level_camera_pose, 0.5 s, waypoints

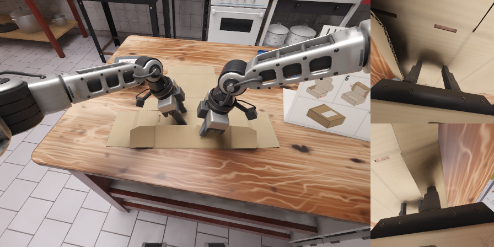R 56 432 312, -24 97 1, -2 1 -100, 0. L -8 456 397, 43 90 0, 2 -1 100, 50. Base. Head 0 52. Camera 473, 0 78 62, 100 0 0
R514608328476597501498501400000 L498614349543590500502499600050 B500500500 E500500

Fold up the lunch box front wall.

R514612329476597501498500400000 L497618349541591499503500600050 E500499
